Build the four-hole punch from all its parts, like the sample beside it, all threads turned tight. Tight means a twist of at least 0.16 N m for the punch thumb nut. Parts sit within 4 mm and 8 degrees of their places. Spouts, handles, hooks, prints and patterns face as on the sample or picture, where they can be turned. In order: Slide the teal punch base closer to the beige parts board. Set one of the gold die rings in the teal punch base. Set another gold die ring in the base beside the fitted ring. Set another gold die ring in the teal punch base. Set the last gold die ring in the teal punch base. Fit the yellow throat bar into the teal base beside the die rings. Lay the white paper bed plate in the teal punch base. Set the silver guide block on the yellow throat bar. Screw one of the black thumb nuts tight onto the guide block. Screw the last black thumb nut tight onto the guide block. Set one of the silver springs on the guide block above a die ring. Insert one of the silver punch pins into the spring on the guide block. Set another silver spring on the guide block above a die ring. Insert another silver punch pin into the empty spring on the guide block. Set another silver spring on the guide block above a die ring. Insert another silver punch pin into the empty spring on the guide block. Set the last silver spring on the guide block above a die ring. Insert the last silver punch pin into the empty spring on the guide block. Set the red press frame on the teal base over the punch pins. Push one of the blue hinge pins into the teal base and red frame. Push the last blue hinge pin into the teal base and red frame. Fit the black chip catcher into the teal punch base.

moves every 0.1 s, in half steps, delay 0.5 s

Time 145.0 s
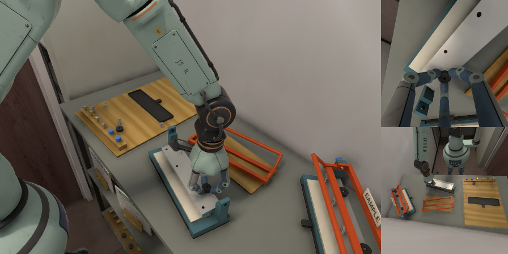C539 R511639357500600498585501553019t500483646i516508646m484509646e457508349

R500500500500612498500
R500498500500612498500
R500498500500608498500
R500500500500610498500
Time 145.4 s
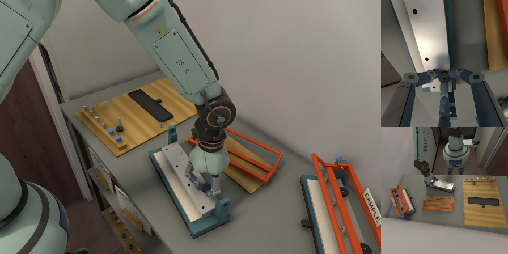C539 R511639357500600498596500473019t500483646i516508646m484509646e457508349

R500500498500610498500
R500498498500612498500
R500498500500608498500
R500500498500608498500t500507497i491496496m510494495
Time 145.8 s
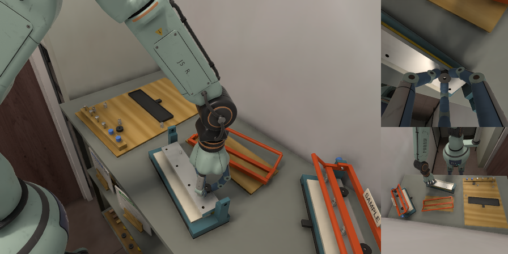C539 R511639357499600498544499410019t500483646i515509646m484509646e457509349

R500500498500608498500t500502499i497499499m503498499
R500498500500596498500t500499500i501501500m499501500
R500498500500520500500t500497500i503502500m497502500
R500500500500436502500t500497500
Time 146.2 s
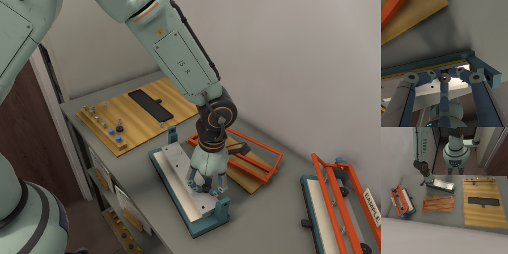C539 R511639357499600498462498407019t500483646i515509646m484509646e457509349

R500500502500398502500
R498500502500392502500
R498500500500390500500t500499500
R500500500500388500500t500498500i501501500
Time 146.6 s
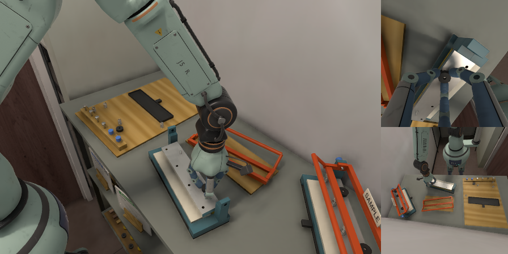C539 R511639356500600499412499452023t500481646i517509646m482510647e457508349

R500500500500392502500
R500500500500390502500
R500500500500388502500i501500501
R498500500500388502500i501500501
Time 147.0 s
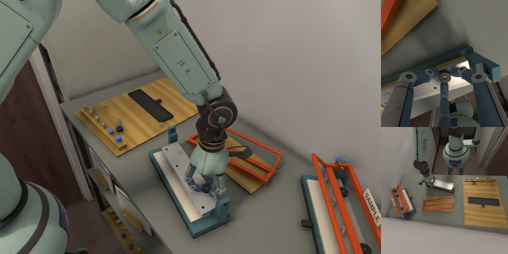C539 R511639357499600498468498405027t500479646i519511646m480511646e457509349

R498500500500390502500
R500500500500390502500
R500500500500392502500
R500500500500390502500
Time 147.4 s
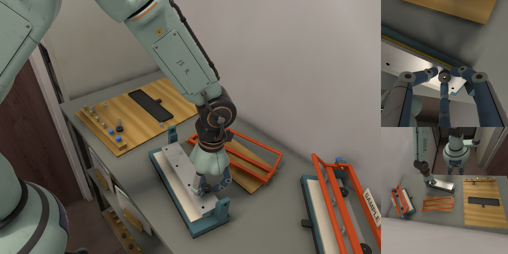C539 R511639357500600498549499413029t500477646i519511646m480511646e457508349

R498500500500390502500
R500500498500390502500
R500500498500390502500
R500500500500390502500
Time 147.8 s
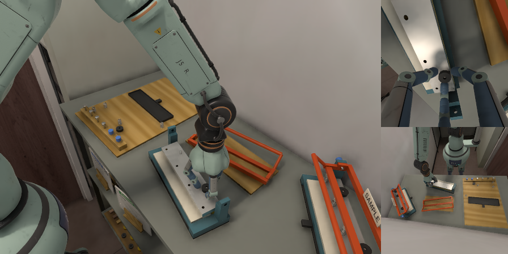C539 R511639357500600498597500478030t500477646i520511647m480511646e457508349

R500500500500390502500
R500500500500392502500
R500500498500390502500
R500500498500390500500
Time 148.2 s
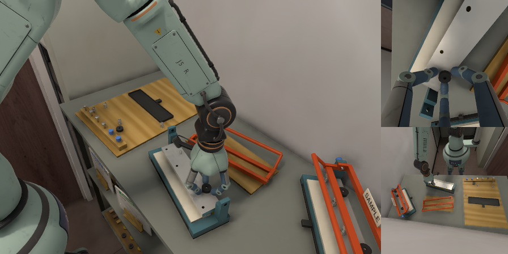C539 R511639357499600499582501557030t500477646i520512647m480511646e457508349

R502500500500392500500
R502500500500390502500
R500500500500392502500
R500500500500390502500t500504501i495497500m504498501
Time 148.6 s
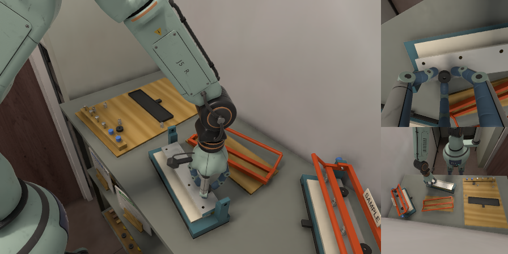C539 R511639357499600499512502599030t500477646i520512647m480511646e457508349

R500500500500390502500
R500500500500398502500t500504500i495497500m504498500
R500500500500436500500t500506500i495497500
R500500500500476500500t500502499i498499499m503499499
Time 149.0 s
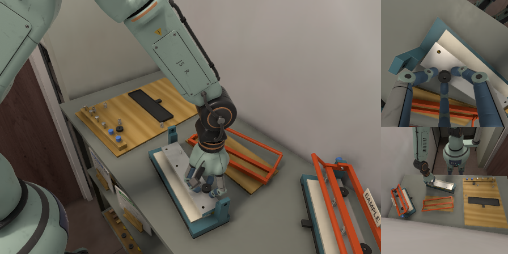C539 R511639356499600499435501576030t500477646i520512647m480511646e457508349

Rt500505498i493496496m508496496
R500502500t500508496i489494494m513494494
hold
hold
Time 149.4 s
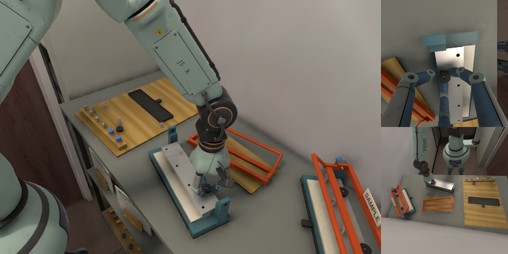C539 R511639356499600498400499510023t500481647i517509647m482509647e457508349

R500500500500546498500m511494495
R500500500500592498500
R500500500500608498500i489495494
R500500500500610498500t500509496i487494494m513493494
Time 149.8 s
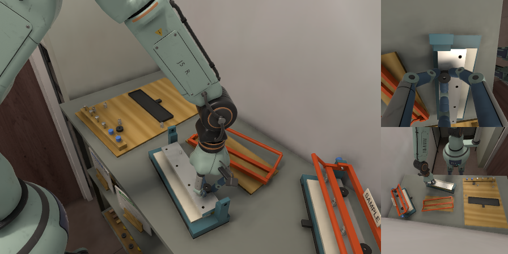C539 R511639356499600498400499505020t500482647i516509647m483509647e457508349

R500500500500612498500i486493493m514492493
R500500500500612498500t500510495i485493492m515492492
R500500500500612498500
R500500500500610498500
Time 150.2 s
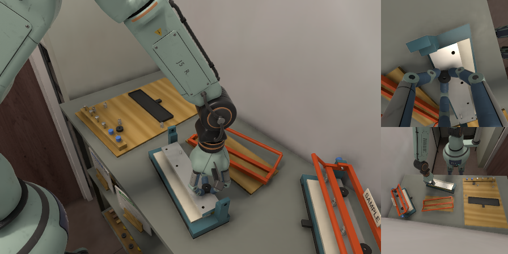C539 R511639356500600498412500547020t500482646i516508647m484509647e457508349

R500500500500610498500m515491492
R500500500500610500500
R500500500500610500500
R500500500500610498500
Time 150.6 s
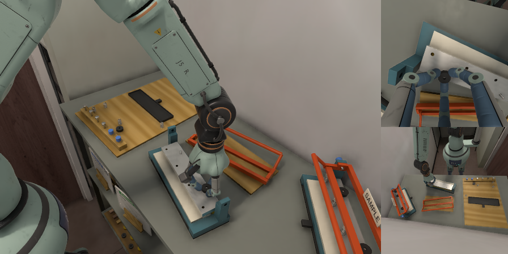C539 R511639356500600498476502597019t500483646i515508646m484509647e457508349

R500498500500608498500
R500498500500610498500
R500500500500612498500
R500500500500608498500
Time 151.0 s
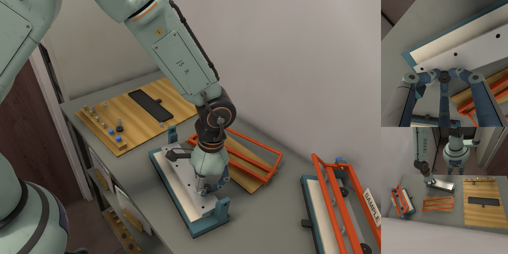C539 R511640357499600498556502583019t500483646i515508646m484509647e457508349

R500500500500610498500
R500500500500610498500
R500498500500610498500
R500498500500610498500
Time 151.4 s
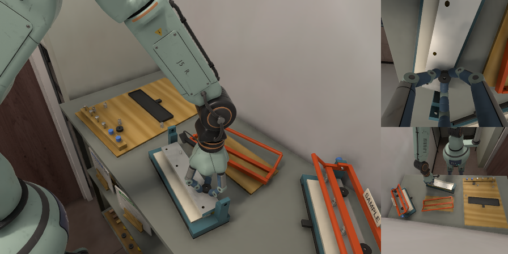C539 R511640357500600498599501514019t500483646i515508646m484509647e457508349

R500500500500608498500
R500500500500610498500
R500498500500608498500i485494493
R500498498500610498500
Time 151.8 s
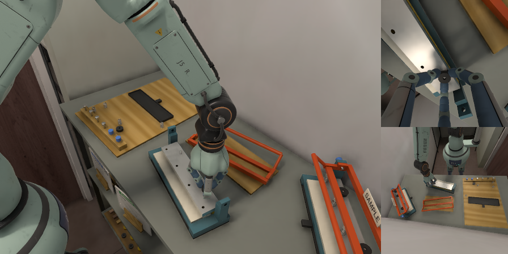C539 R511640357500600498577499436019t500483646i515508646m484509647e457509349

R500500498500608498500
R500500500500610498500t500507497i489495495m511494495
R500498500500608498500t500503499i496498498m504498498
R500500500500594498500t500499500i501500500m499501500
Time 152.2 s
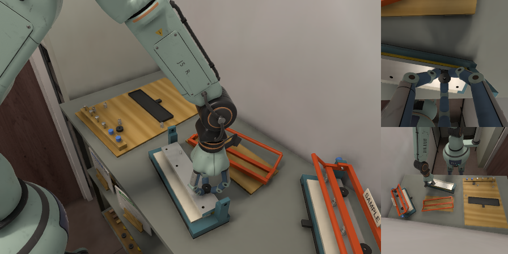C539 R511640357500600498504498400019t500483646i515509646m484509647e457509349

R500500500500520500500t500497500i503502500m497501500
R498500500500436502500t500496500i503502500m497502500
R500500502500396502500
R500500502500388502500
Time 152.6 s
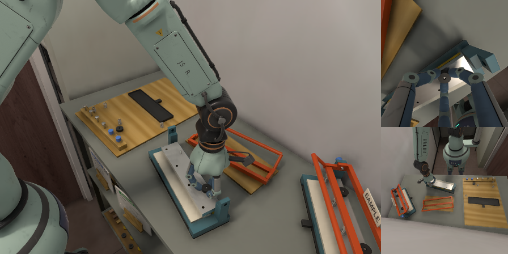C539 R511640357500600498429499429020t500483646i515509647m483509647e457509349

R498500500500392502500t500499500i501501500
R498500500500390502500t500499500
R500500500500390502500t500499500
R500500500500390502500i501500500
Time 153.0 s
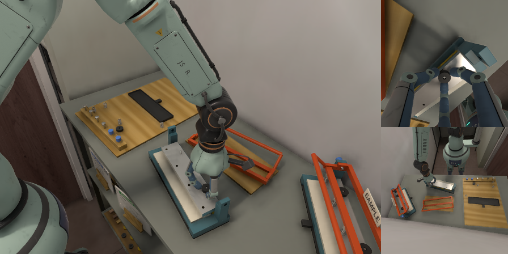C539 R511640357499600498433498426027t500479646i518511647m481511647e457509349

R500500500502392502500
R498500500502390502500
R498500500500390502500
R500500500500390502500
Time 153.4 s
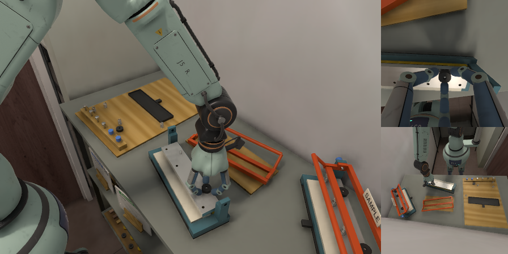C539 R511640357499600498510498401029t500478646i519511647m480512647e457509349

R500500500500390502500
R500500500500392502500
R500500500500390502500
R500500498500388502500
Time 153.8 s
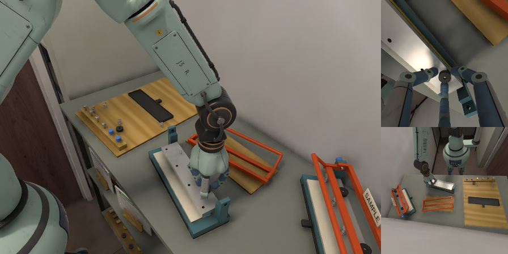C539 R511640357499600499581500441030t500477646i520511647m480512647e457508349

R498500498500388502500
R500500498500392502500
R500500500500390502500
R500500500500390502500
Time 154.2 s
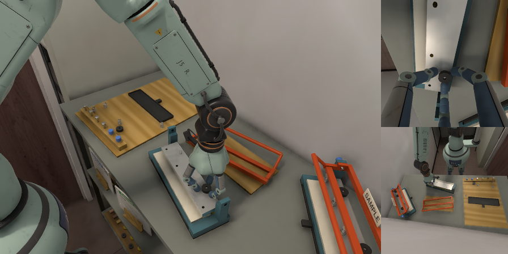C539 R511639357499600498598501519030t500477646i520512647m480512647e457508349

R500500500500388502500
R502500498500388500500
R502500498500388502500
R500500500500388502500
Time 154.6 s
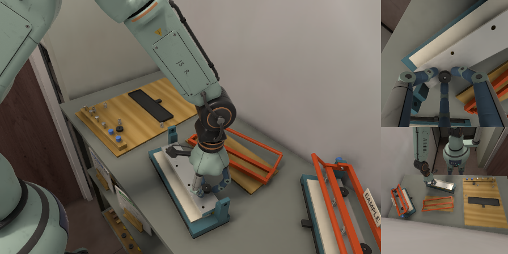C539 R511639356499600498552502586030t500477646i520511647m480512647e457508349

R500500500500392502500
R502500500500392502500t500504500i495497500m505497500
R502500500500390502500m501500500
R500500500500396502500t500504501
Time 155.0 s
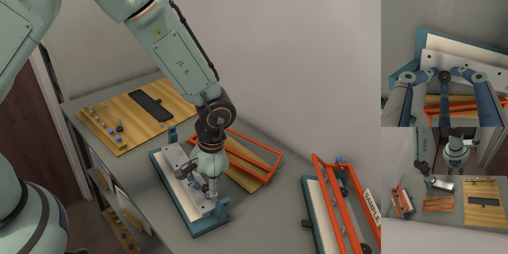C539 R511640356500600498470502595030t500477646i520511647m480512647e457508349

R500500500500434500500t500504500i495497499
Rt500501500i498499499m502499499
Rt500504498i494496497m508496497
R500500502500500500500t500505497i492495496m510494496
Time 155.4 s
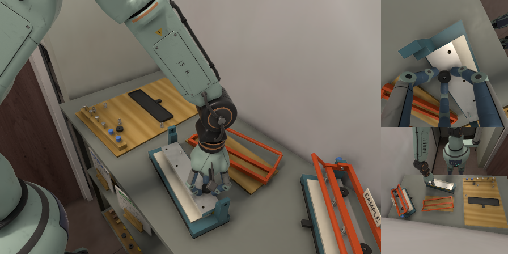C539 R511639356499600498410500543026t500479646i519510647m481511647e457509349

R500500502500508500500t500507497i491494495m510494496
R500500500500546500500t500507497i490494495
R500500500500588498500
R500500500500606498500t500507497i489495495m509494496
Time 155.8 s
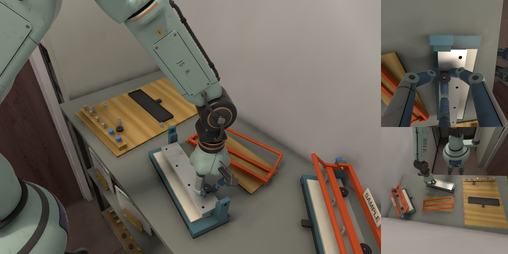C539 R511639356500600498400500505023t500481647i516509647m481511647e457508349

R498500500500610498500t500508496i488494494m510493495
R500500500500610498500t500509496i486493493m511492494
R500500500500610498500t500510495m512492493
R500500500500610498500
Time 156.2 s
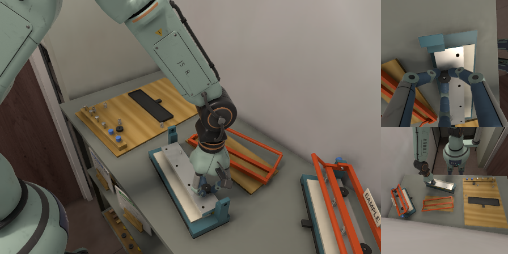C539 R511640356499600498404500528020t500482646i515508646m484510646e457509349

R500500500500610498500
R500500500500610498500
R500500500500608498500
R500500500500608498500
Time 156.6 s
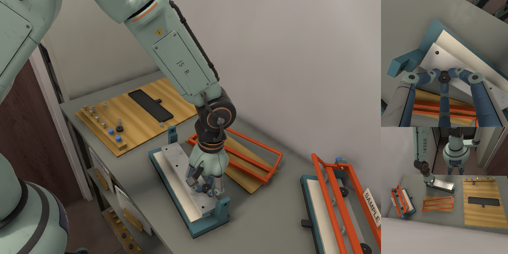C539 R511640356500600498456502590019t500483646i515508646m484510646e457508349

R500500500500610498500
R500500500500610498500
R500500500500610498500
R500500500500608498500
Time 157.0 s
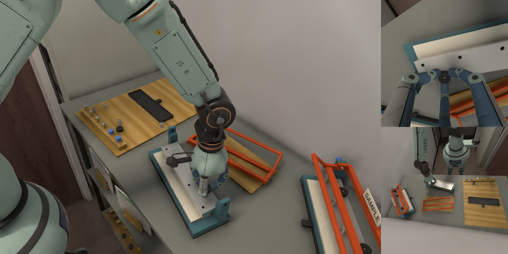C539 R511640357500600498538502593019t500483646i515508646m484510646e457508349

R500500500500612498500
R500500500500610498500t500509496i486494493m512491494
R500500500500612498500
R500498498500612498500
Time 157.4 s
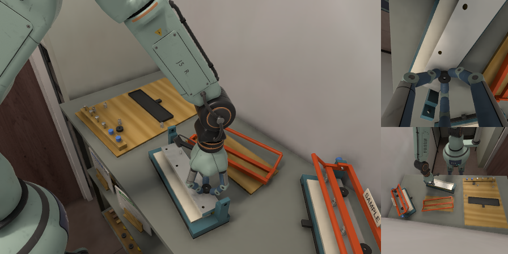C539 R511640357500600498594501535019t500483646i515508646m484510646e457508349

R500500498500608498500
R500500498500610498500
R500500498500608498500
R498500500500610498500
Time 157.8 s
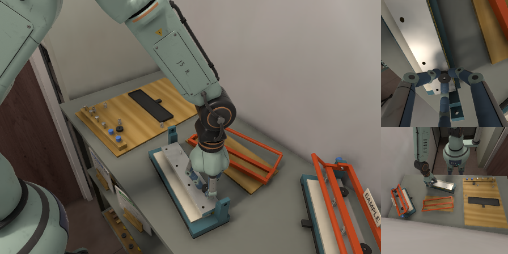C539 R511640357500600498589499454019t500483646i515508646m484510646e457509349

R498500500500610498500
R498500498500608498500
R498500498500610498500t500506497i489495495m509493495
R498500500500610498500t500502499i496498498m503498498
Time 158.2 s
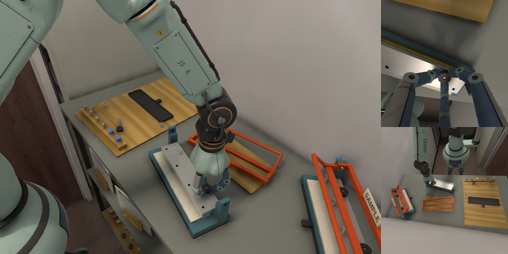C539 R511640357500600498526498403019t500483646i515508646m484510646e457509349

R498500500500594498500t500499500i501501500m499501500
R500500502500518500500t500497500i503502500m497502500
R500500502500438502500t500497500i503502500m497502500
R500500502500400502500
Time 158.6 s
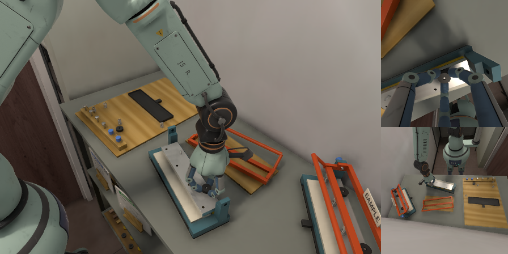C539 R511640356500600498445498416019t500483646i515508646m484509646e457509349

R500500500500394502500i502501500
R500500500500392502500t500499500i502501500
R500500500500394502500t500499500i501501500
R498500500502392502500i501501500
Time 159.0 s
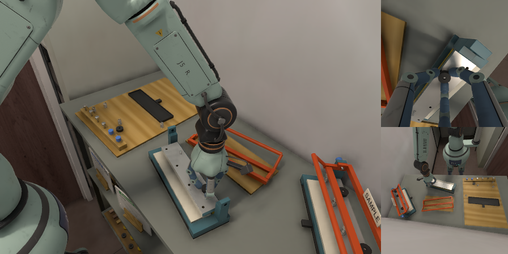C539 R511640357500600498420499440024t500480646i517509647m482511646e457509349

R498500500502394502500t500499500
R500500500500396502500
R500500500500396502500
R498500500500394502500
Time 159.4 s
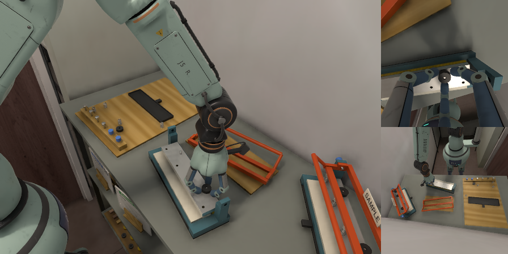C539 R511640357499600498487498401029t500478646i520511647m480512646e457509349

R498500500500392500500
R500500500500394500500
R500500500500392502500
R500500500500394502500
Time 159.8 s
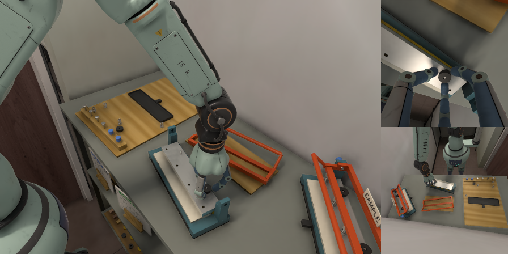C539 R511640357499600498562499422030t500477646i520511647m480512646e457509349

R500500498500394502500
R500500498500396502500
R500500500500396502500
R500500500500392502500
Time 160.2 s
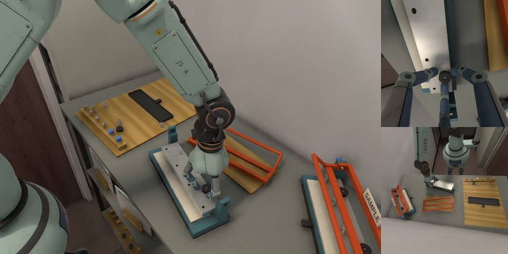C539 R511640357500600498600500492030t500477646i520511647m480512646e457508349

R500500500500394502500
R500500498500394502500
R500500498500400500500
R500500500500438500500
